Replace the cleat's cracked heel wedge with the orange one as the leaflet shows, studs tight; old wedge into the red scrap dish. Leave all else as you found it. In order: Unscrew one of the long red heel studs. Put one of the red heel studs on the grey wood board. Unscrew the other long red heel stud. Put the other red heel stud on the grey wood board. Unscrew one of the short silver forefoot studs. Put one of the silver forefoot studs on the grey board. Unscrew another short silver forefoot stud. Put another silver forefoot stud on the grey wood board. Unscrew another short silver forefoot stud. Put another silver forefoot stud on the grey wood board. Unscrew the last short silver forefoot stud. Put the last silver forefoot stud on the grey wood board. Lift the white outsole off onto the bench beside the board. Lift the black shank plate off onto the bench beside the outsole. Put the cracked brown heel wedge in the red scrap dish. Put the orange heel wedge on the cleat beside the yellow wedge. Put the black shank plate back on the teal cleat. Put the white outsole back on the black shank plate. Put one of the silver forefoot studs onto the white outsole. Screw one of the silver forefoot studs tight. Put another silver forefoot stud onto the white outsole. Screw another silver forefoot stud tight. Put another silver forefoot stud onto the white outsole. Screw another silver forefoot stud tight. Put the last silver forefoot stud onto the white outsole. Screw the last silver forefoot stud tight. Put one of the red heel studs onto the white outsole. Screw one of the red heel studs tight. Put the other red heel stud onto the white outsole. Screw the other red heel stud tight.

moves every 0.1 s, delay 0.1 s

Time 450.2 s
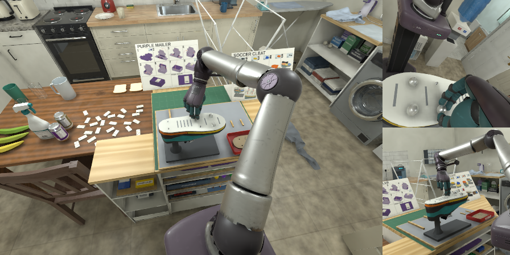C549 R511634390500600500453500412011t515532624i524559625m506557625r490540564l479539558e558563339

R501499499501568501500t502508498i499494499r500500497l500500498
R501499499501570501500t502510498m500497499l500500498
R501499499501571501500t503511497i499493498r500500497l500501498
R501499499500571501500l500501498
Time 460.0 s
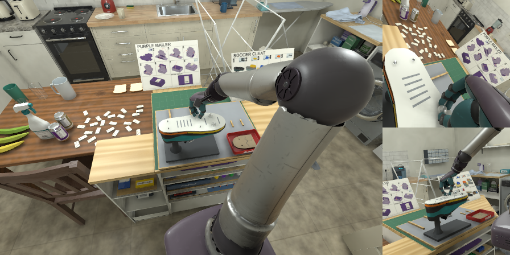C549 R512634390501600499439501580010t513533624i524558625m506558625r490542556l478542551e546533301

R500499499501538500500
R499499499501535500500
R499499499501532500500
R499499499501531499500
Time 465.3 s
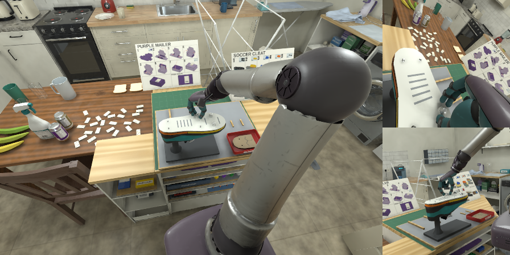C549 R511633390501600500419501558021t516528624i524565625m507564626r490540566l478539560e549535304

R503500499500429501500
R503501498500429500500
R503501499499429500500
R502501499499429499500
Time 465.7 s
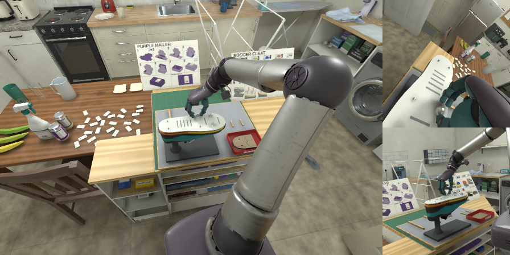C549 R511633390500600501401500484021t516528624i524565625m507564626r490540566l478539560e559546320

R501501499499429498500
R501501499499431498500
R501501498499447498500
R500501499499468498500
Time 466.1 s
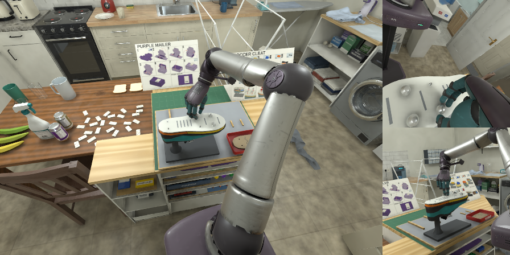C549 R511633390499600501442500419021t516528624i524565625m507564626r490540566l478539560e557558336

R501500499
hold
R501500499
hold
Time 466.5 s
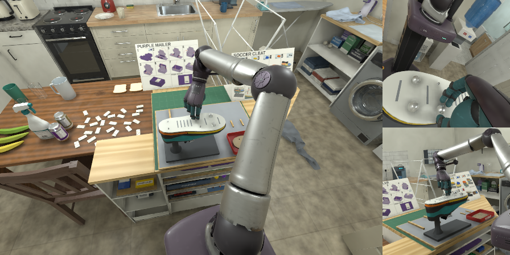C549 R511633390500600500466500406021t516528624i524565625m507564626r490540566l478539560e553561340

Rt499504501i500496501m500494500
R500501498
R500502499t500504500i500495500m500494500
Rt500506500i500493500m500494500
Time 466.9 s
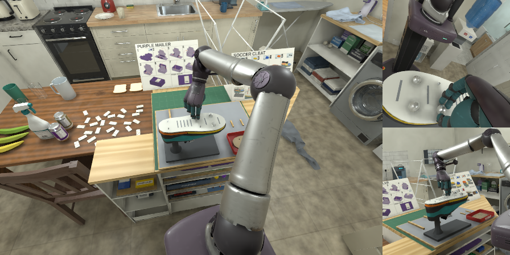C549 R511634390500600500467500406014t515531625i524561626m507560626r490540566l478539560e553561340

R500501499500501500500t500502500i500493500m500499500
Rt500503499i499498499m500498499
R500500499500503500500t501509497i498496498m499495497r500500498l501500498
R500500499500508500500t502515494i498494496m499493496r500500497
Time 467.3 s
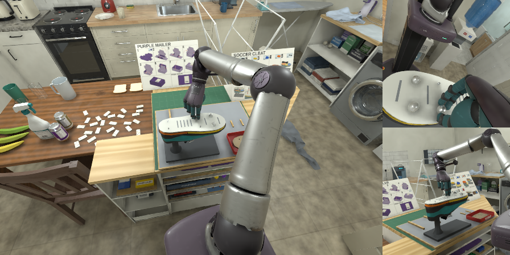C549 R511634390500600500466500406012t515532625i524559626m507558626r490540566l478539560e553562340

R500500499500519500500t502512496i499494497m499494497l501501497
R501499499500537500500m500495498r500500497l501501497
R501499499501554500500r500500497
R501499499501564500500t501512497l500500498
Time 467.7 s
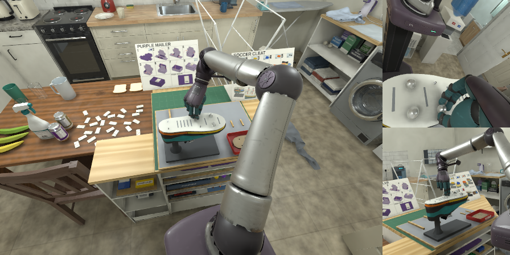C549 R511634390501600500443500418009t515533624i524559625m506557625r490540562l479540556e555560338

R501499499500569501500t502513496i498493498m500495498r500500497l500500498
R501499499500571501500t502515496i498492498l500500498
R500499498500571501500t503515495m500494497r500501497l500501498
R500499498501571500500i498492497l500501498
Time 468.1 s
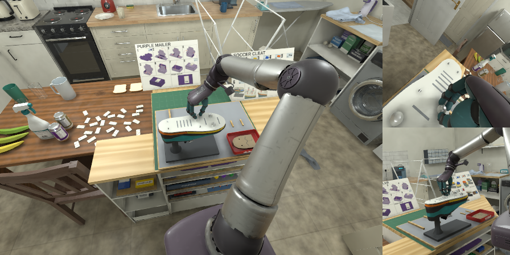C549 R511634390501600500402501480009t514533624i524559625m506557625r490540559l479540554e560549324

R500499498501571500500t503516495r500501498l500501498
R501500498501571500500
R501499498501568501500
R500499498501559501500r500501499l500501499
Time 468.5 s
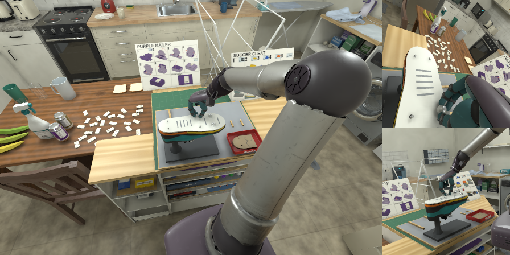C549 R512634391501600499422501563009t514533624i524558625m506556625r490541557l478541552e549535304

R500500498501550500500
R500500498501544500500
R500500498501539500500r500502499
R499500498501535500500
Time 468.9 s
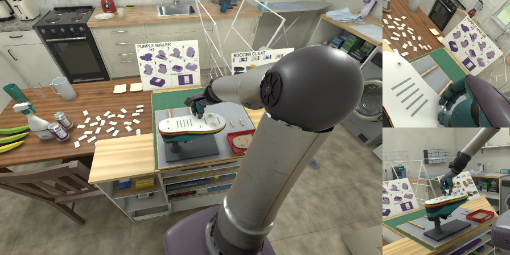C549 R512634391500600499460501592009t514534624i524559625m506557625r490542556l478542551e539531297

R499500498500532500500
R499500498500531500500
R499500499500531500500
R499500499500534499500
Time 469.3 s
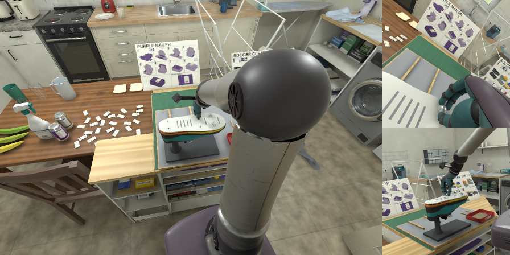C549 R512634390499600499500501600009t514534624i524559625m506557625r490543556l478542551e526530292

R499500499501538499500
R499500499501541499500
R499500499501549499500
R499500500500558499500
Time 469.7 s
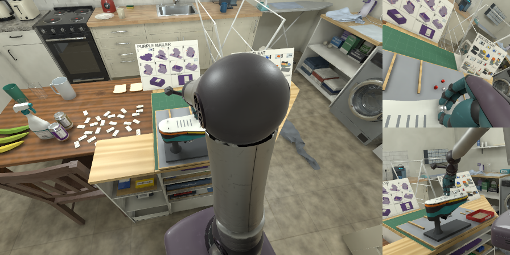C549 R512634390499600499537501593009t514534624i524559625m506557625r490543556l478542551e518531292

R499500500500565499500
R499500500500569498500
R500500500500570498500
R500500500500571499500
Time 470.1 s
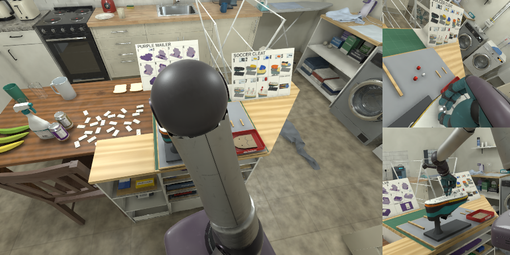C549 R512634390499600500589501545009t513534624i524559625m506557625r490543556l478542551e504536299

R500500499500571499500t506515495
R500500499500571500500
R500500499499570500500
R500500499499569500500
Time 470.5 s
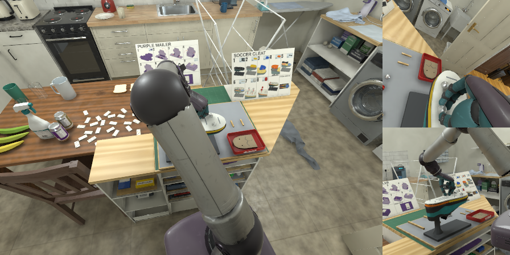C549 R512634390500600501591500459009t512534624i524558625m507558625r490543556l478542551e491550316

R500500500499553500500
Rt509515495i498491497
hold
hold
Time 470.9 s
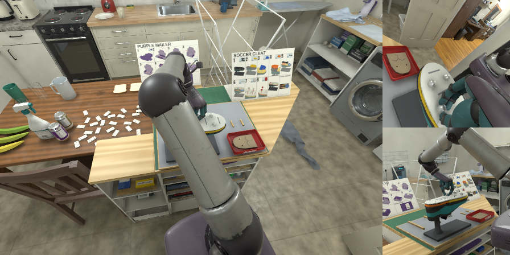C549 R511634390501600500565500424008t511535623i524559625m507557625r490543556l478542551e490557324

hold
Rt511514495
Rt507509498i498494498m500496499
Rt500502500i500499500m500499500
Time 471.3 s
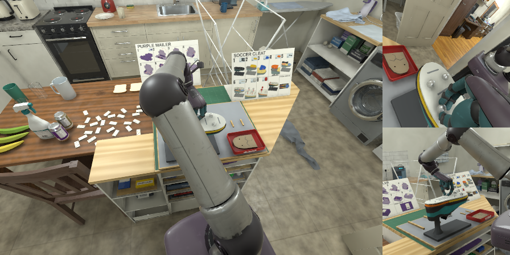C549 R511634390501600500563500423009t514535624i524559625m506557625r490543556l478542551e491557325

R501499499t497499500i500502500m500502500
Rt498497500i500504500m500504500
Rt500492499i500508499m500509499r500499501l500499501
Rt502490500i500510500m500512500r500499502
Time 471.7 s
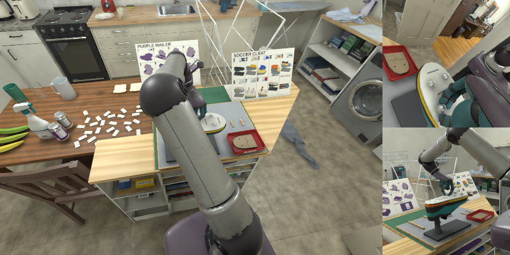C549 R511634390501600500563500423014t511532624i524562626m506561625r490543556l478542551e491557325

Rt503493500i500506500m500508500r500498506l501498505
R501500499500501500500r500499504l501499504
Rr500498507l501499506
Rm500499500
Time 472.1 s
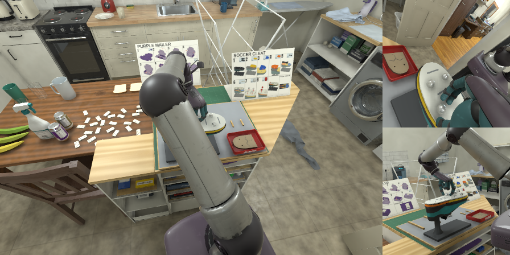C549 R511634390501600500563500422031t514524624i524570625m507570625r490541561l478540555e491557325

R502496499500498500500r500499504l500499504
R502489499500495501500l500500502
R502482500500487501500r500500501l500500501
R504478503500475500500
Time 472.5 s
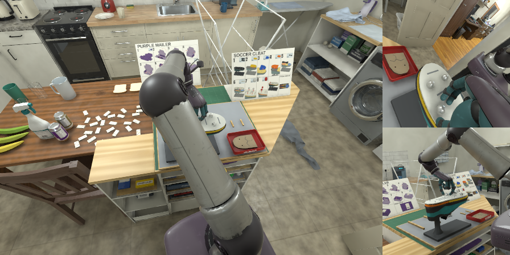C549 R512632390500600500565500424031t514524624i524570625m506569625r490540565l478539559e491557325

R507479507500462500500
R511484512500451500500
R514491516500443500500
R516495518500438499500
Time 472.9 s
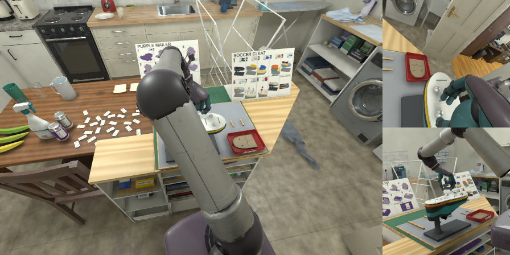C549 R514626393500600500591500457031t514524624i524570625m506569625r490540566l478539559e492551318

R516498519500436499500e526470469
R516499519500436499500
R516499519501436500500
R516499519501436500500
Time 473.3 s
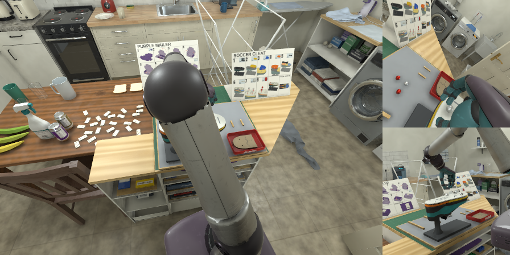C549 R519626399500600499596500526031t514524624i524570625m507569625r490540566l478539559e499542309

R516499518501437500500
R515500517501440500500
R514500516501443500500
R514500515501448501500
